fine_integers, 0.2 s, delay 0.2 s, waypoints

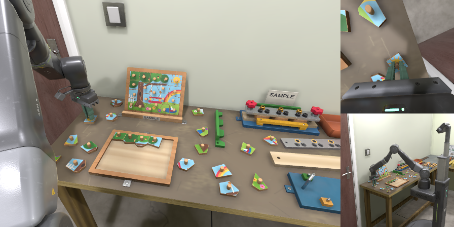R 615 254 824, 0 0 -100, 35 94 0, 11. Base. Camera 27 -186 1331, 79 12 -60, 16 -99 2
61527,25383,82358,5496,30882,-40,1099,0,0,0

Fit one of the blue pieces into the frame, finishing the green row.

61493,25218,84757,5496,30874,-23,0,33,-5,-2
